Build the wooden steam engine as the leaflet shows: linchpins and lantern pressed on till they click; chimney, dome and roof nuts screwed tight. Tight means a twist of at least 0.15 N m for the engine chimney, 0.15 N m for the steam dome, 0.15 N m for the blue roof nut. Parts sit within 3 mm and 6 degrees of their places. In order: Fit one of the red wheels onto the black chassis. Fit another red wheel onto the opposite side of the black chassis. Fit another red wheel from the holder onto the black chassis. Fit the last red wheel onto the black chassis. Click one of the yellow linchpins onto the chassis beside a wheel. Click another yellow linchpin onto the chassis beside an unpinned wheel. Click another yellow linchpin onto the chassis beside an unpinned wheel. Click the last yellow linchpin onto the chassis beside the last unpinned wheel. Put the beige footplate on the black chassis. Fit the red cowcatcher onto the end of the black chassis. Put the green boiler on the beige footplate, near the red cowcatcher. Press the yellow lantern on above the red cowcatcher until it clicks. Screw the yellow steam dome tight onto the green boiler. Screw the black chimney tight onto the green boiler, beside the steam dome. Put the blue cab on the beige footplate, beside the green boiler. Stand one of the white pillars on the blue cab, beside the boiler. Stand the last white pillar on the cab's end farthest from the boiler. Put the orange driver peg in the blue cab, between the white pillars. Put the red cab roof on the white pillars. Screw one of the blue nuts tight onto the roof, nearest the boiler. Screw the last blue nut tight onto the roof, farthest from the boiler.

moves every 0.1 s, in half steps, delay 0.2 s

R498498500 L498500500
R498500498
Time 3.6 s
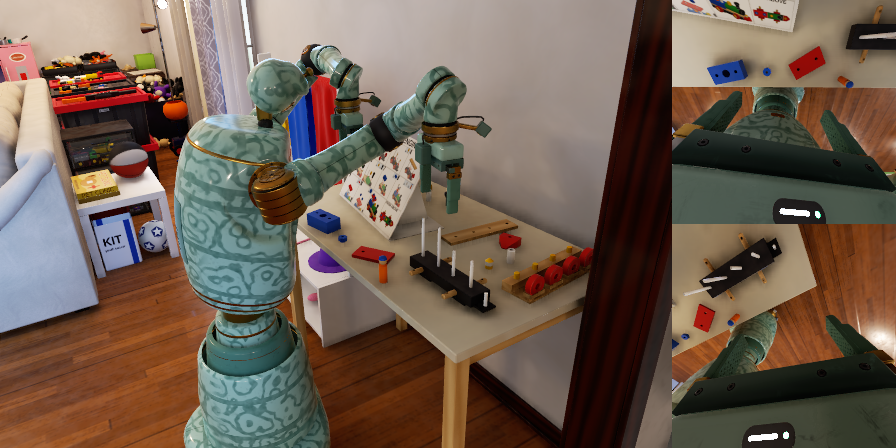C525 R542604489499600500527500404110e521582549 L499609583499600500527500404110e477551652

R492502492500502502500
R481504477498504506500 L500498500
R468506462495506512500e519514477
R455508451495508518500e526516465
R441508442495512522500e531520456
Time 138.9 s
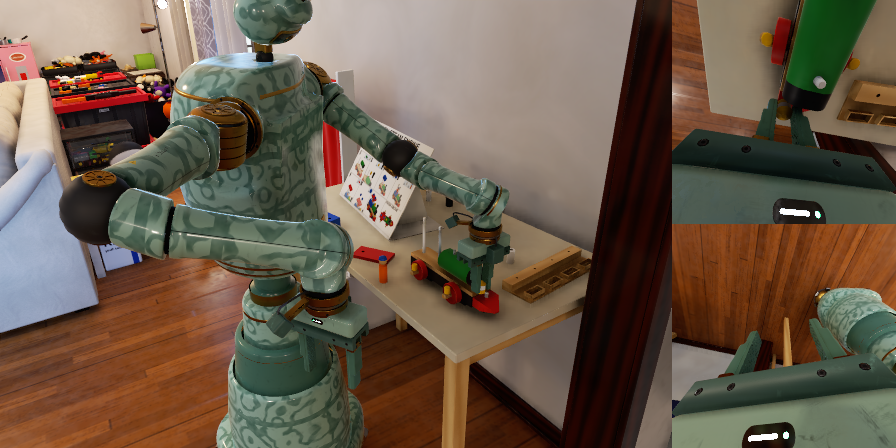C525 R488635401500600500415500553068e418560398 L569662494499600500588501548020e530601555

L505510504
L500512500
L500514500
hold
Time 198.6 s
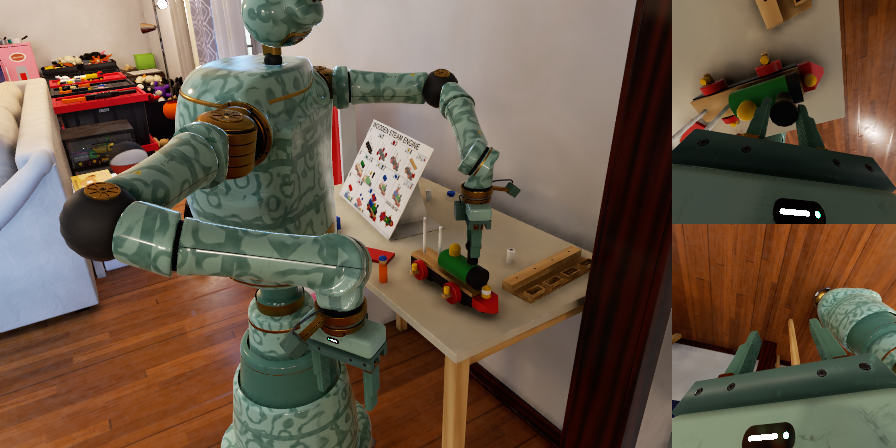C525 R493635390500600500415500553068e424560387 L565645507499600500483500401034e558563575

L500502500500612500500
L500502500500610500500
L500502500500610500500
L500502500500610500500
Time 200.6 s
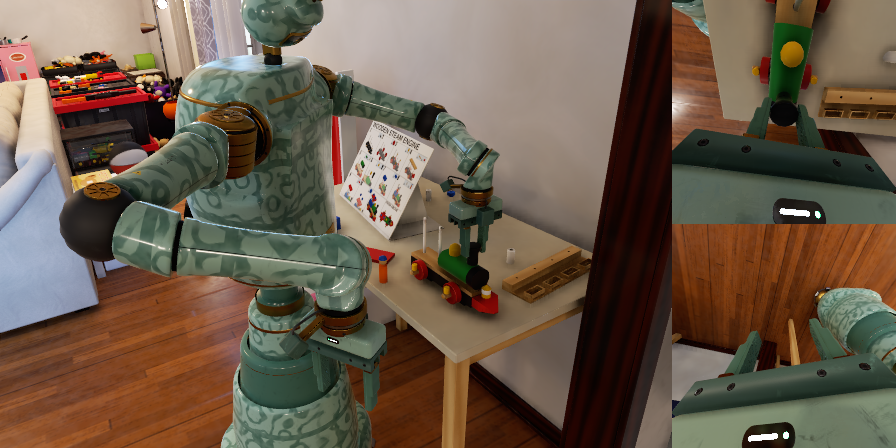C525 R493635390500600500415500553068e423560387 L565646507499600500595501530034e553585579

hold
hold
hold
L500500500500492500500
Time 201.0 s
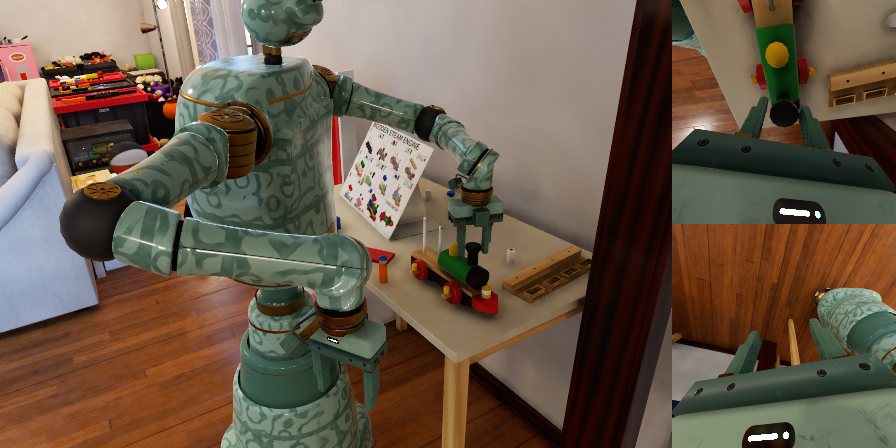C525 R493635390500600500415500553068e424560387 L565646507499600500599501512044e553586579

L500498500500452500500
L498498501500410500500
L498498501500394500500
L500500500500390500500
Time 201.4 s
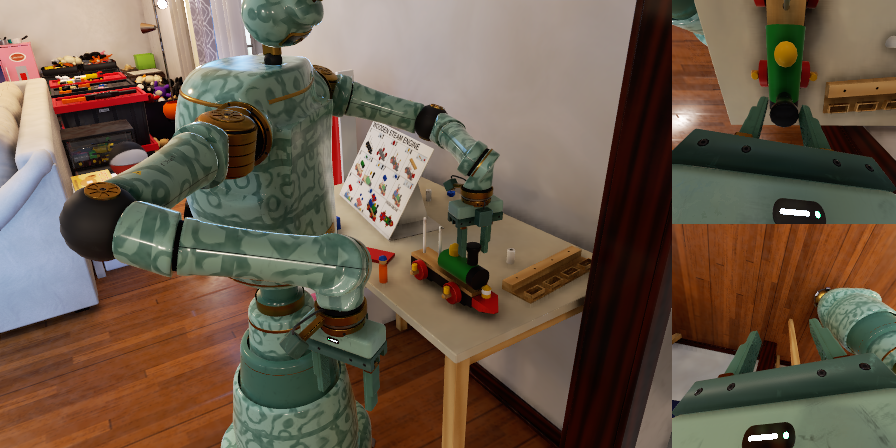C525 R493635390500600500415500553068e424560387 L565646507499600500593501536044e553586579

L500500500500388500500
L500498500500390500500
L500498500500390500500
L500498500500390500500
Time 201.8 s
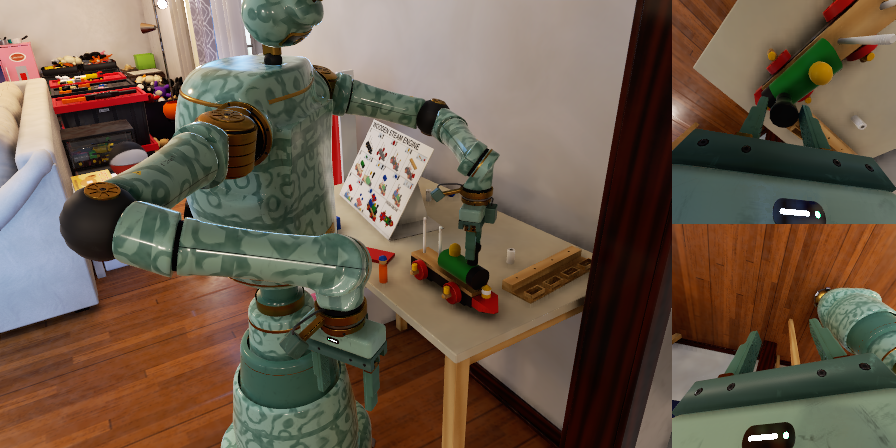C525 R493635390500600500415500553068e424560387 L565646507499600500535501594044e554582579

L500498500500388500500
L500500500500390500500e506476494
L500500500500390500500
L500498500500390500500
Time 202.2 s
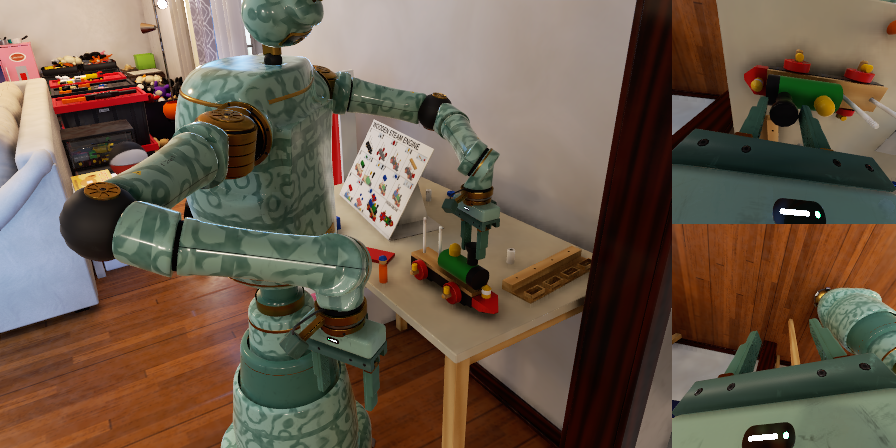C525 R493635390500600500415500553068e424560387 L566646507499600499452500588044e555579578

L498498501501390502500
L498498501501390502500
L500500500500390500500
L501498502500390500500
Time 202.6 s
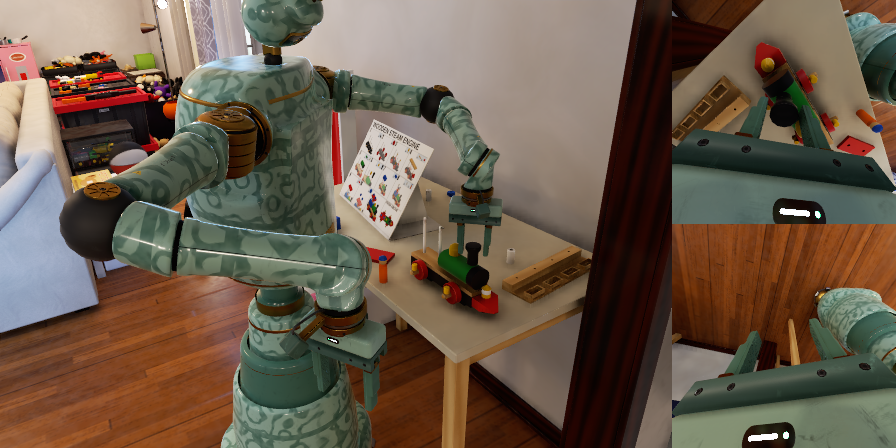C525 R493635390500600500415500553068e424560387 L565646507499600500402499522044e556574577

L499498503500390500500
L500498500500390500500
L497500499500390500500
L498498501500390500500
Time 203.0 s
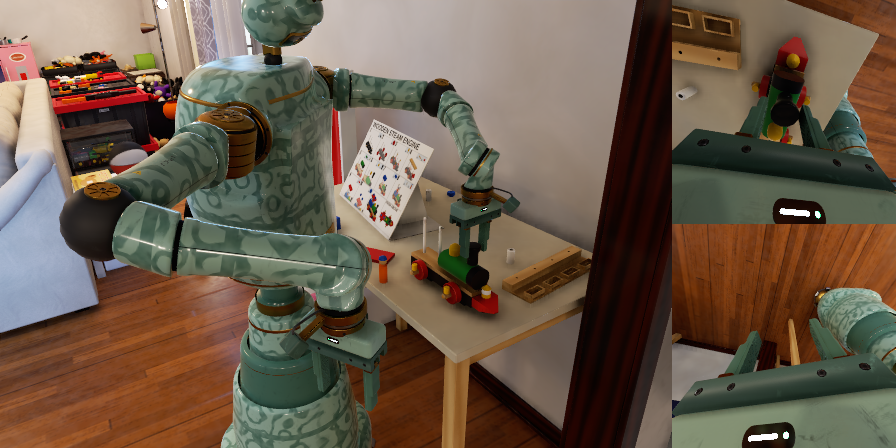C525 R493635390500600500415500553068e424560387 L566646507499600500419499441044e557570577

L498498501500390500500
L500498500500390500500
L500500500500390500500
L498500501500398500500
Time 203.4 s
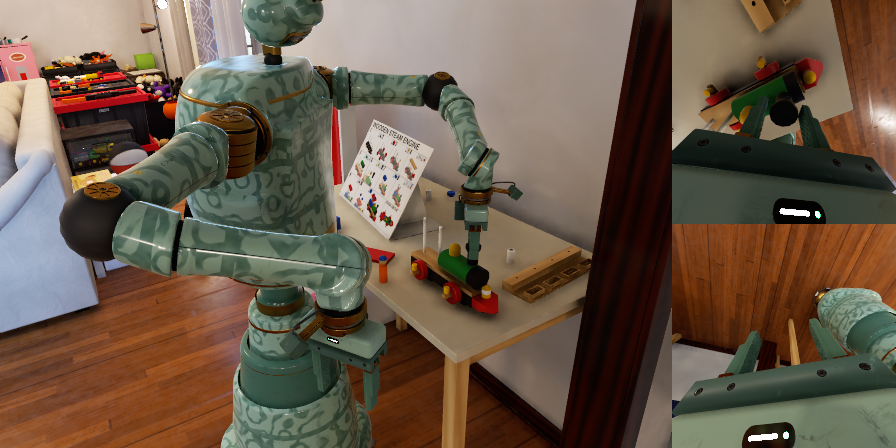C525 R493635390500600500415500553068e424560387 L565646507499600500491500400044e557565575

L498498501500436500500
L500498500500480500460
L501500502500498500460
L499500503500500500465
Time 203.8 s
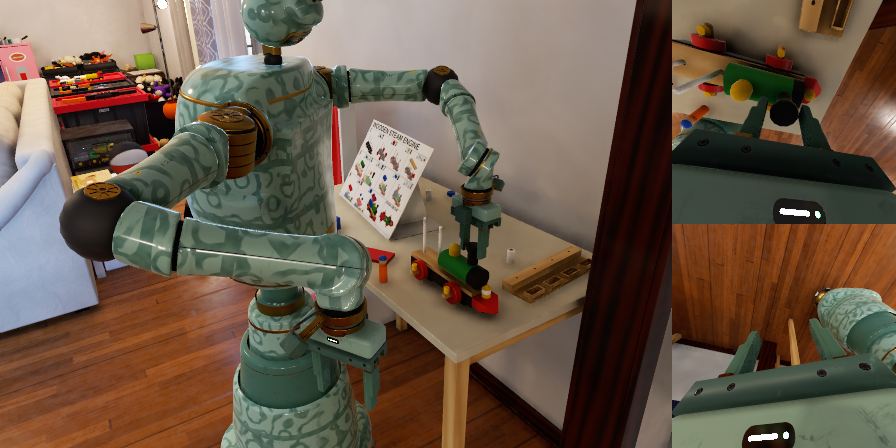C525 R493635390500600500415500553068e424560387 L565646507499600500549501413044e558561573

hold
L500500500
hold
hold
L500500500500548500500e500504504
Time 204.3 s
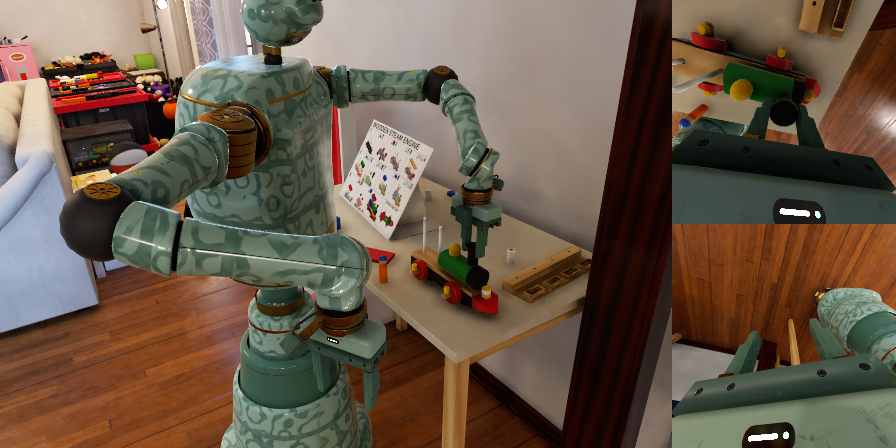C525 R493635390500600500415500553068e423560387 L566646507499600500549501413034e558561573

L500502500500596500500
L500502500500610500500
L500502500500610500500
L500502500500610500500
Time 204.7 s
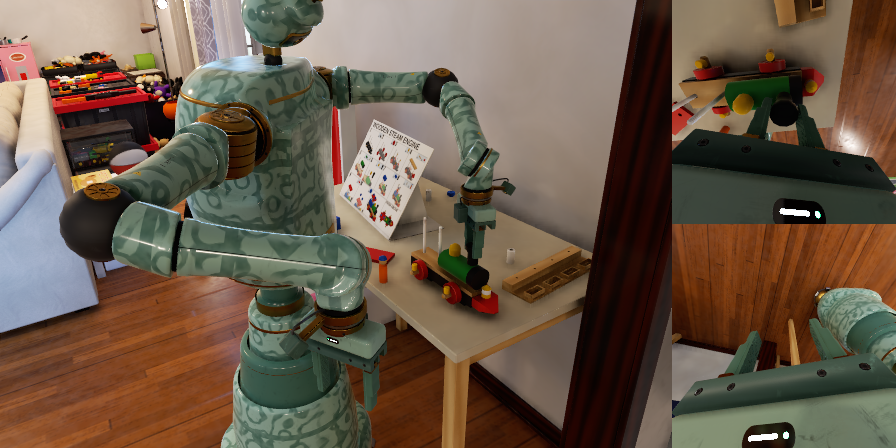C525 R493635390500600500415500553068e423560387 L566646507499600500505500400034e558563574

L500502500500610500500
L500502500500610500500
L500502500500610500500
L500502500500610500500
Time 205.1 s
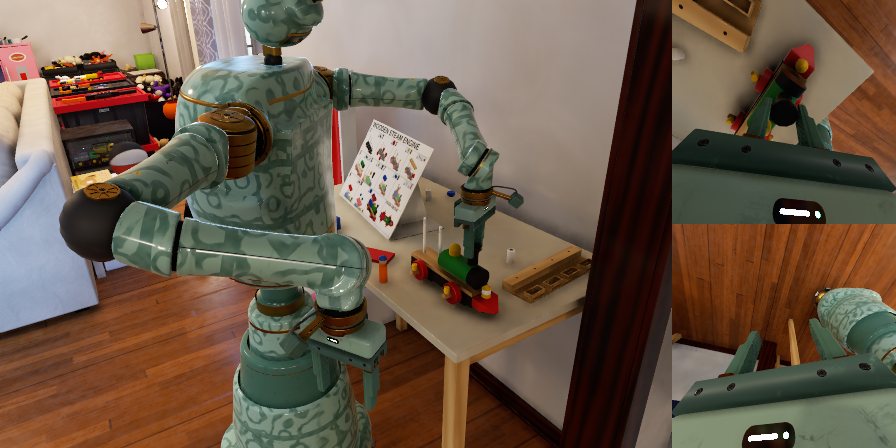C525 R493635390500600500415500553068e423560387 L566646507499600500428500431034e557568576

L500502500500612500500
L500502500500612500500
L500502500500610500500
L498502501500610500500
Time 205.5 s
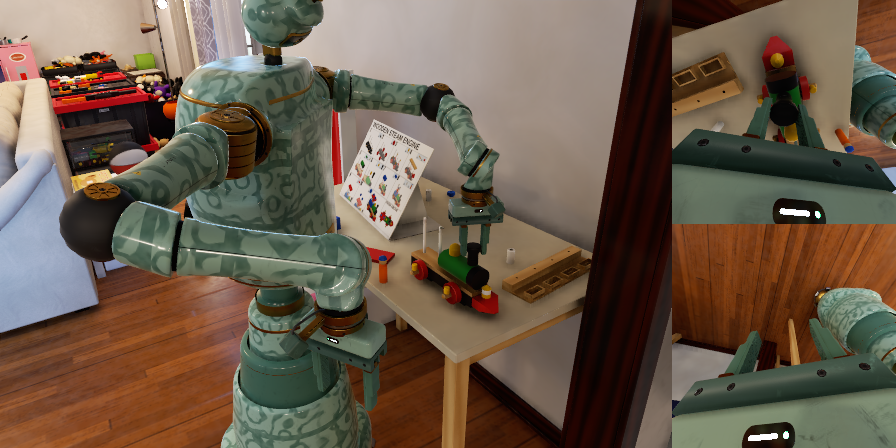C525 R493635390500600500415500553068e423560387 L566646507499600500400499508034e557573577

L497502499500612500500
L497502499500610500500
L498502501500610500500
L498502501500612500500
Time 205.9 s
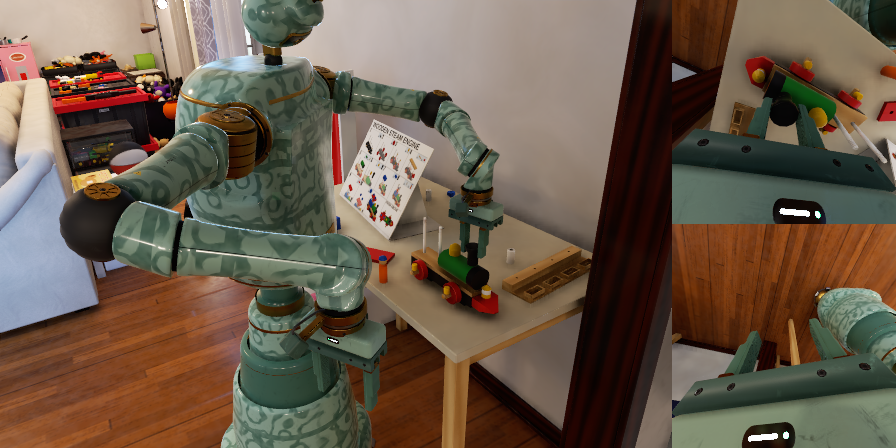C525 R493635390500600500415500553068e423560387 L566646507499600500440500580034e556577578

L498502501500612500500
L498502501500610500500
L498502501500610500500
L498502501500610500500
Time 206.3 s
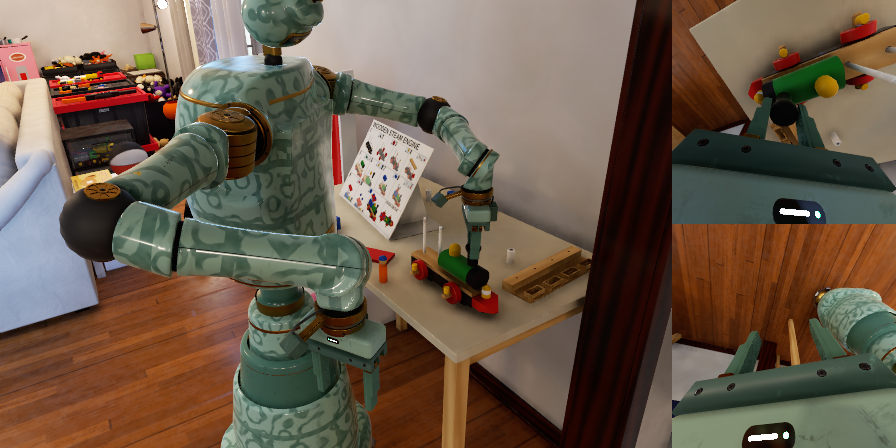C525 R493635390500600500415500553068e423560387 L566646507499600500521501598034e555581579

L498502501500610500500
L498502501500612500500
L499502503500604500500
L499502503500562500500
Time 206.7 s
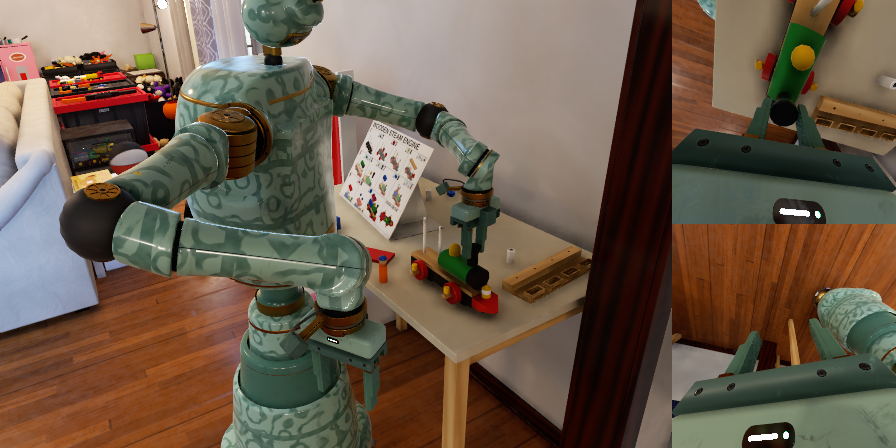C525 R493635390500600500415500553068e423560387 L565646507499600500587501549034e554584579

L499500503500520500510
hold
L498500501
hold
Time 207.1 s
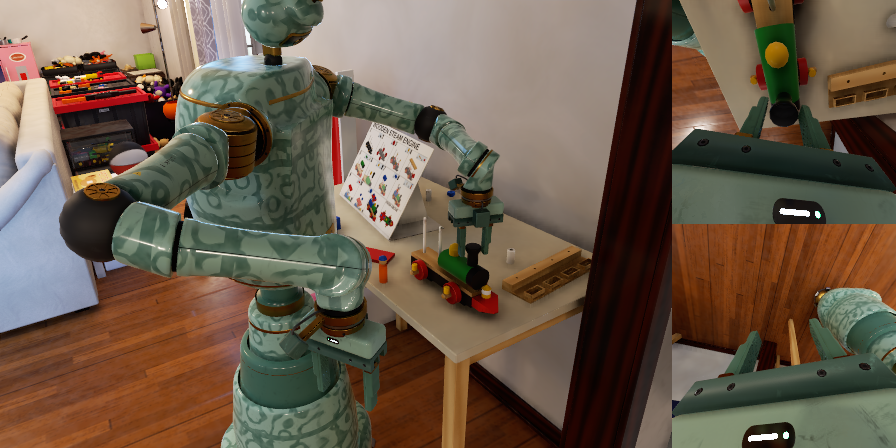C525 R493635390500600500415500553068e423560387 L565646507499600500599501512044e553586579

L499500498500492500500
L500500500500454500500
L500498500500412500500
L498498501500396500500
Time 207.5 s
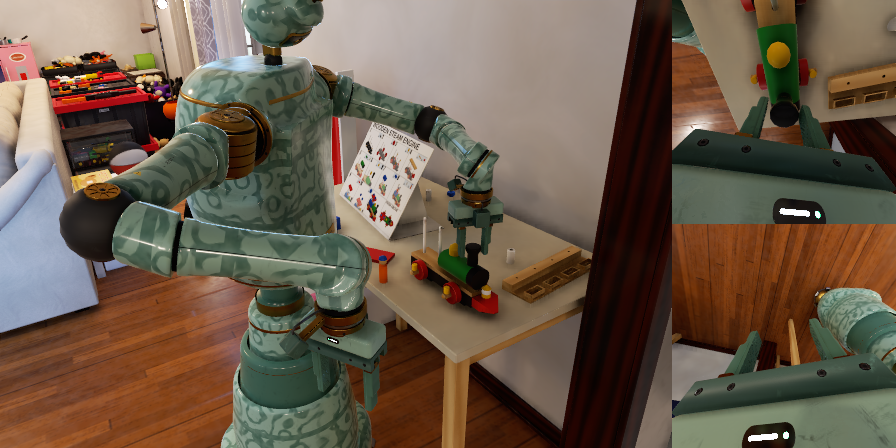C525 R493635390500600500415500553068e423560387 L565646507499600500598501519044e553587579

L498498501500392500500
L500498500500392500500
L500500500500392500500
L500500500500392500500
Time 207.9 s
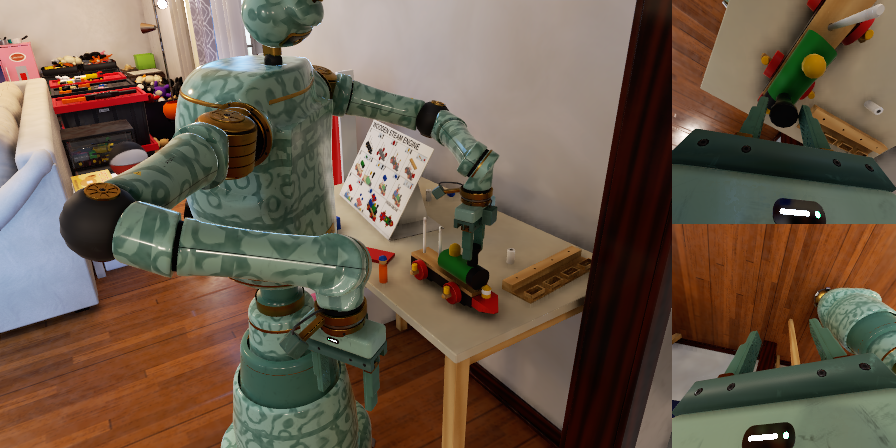C525 R493635390500600500415500553068e423560387 L565646507499600500555501584044e554584579

L500498500500392500500e506476494
L500498500500390500500
L500498500501392502500
L500500500501392502500
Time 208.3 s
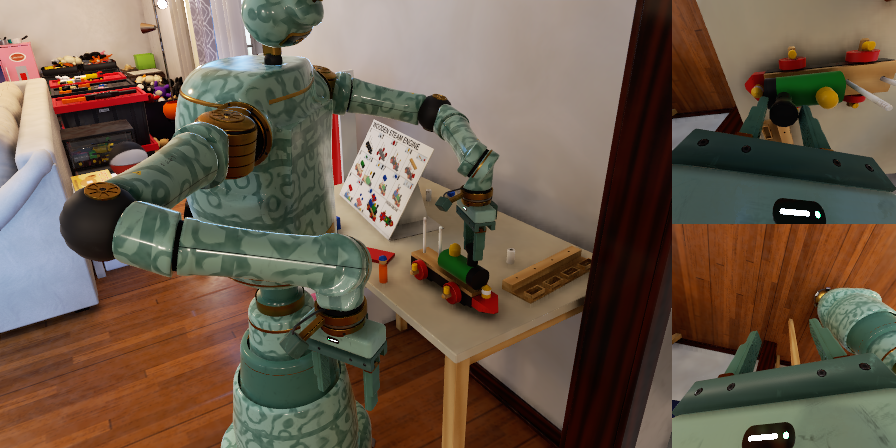C525 R494635390500600500415500553068e423560387 L565646507499600499475500597044e555579579

L500498500500392500500
L500498500500392500500
L501498502500392500500
L500500500500392500500
